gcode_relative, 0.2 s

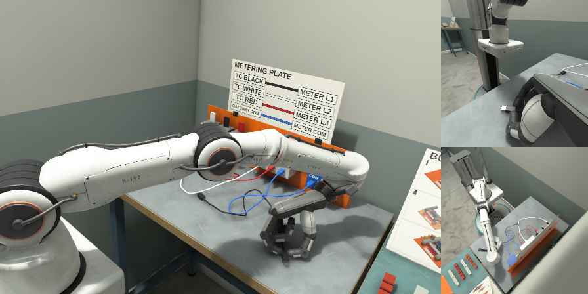R 527 -305 -1, -46 -22 -86, -45 89 2, 1, tips 24 49 154, 26 81 156, 9 62 93, -14 59 83, -30 58 75. Base. Camera -101 -543 596, 72 55 -42, 63 -77 8

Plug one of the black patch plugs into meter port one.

G91 G1 X0.6 Y-1.1 Z4.2 A0.0 B0.0 C2.0 S0.1
M100 (thumb) 0.2 3.7 -2.3
M100 (index) 1.1 -4.5 -2.4
M100 (middle) 0.0 1.0 -0.9
M100 (ring) -0.8 0.5 -1.3
M100 (little) 0.0 0.6 -0.9
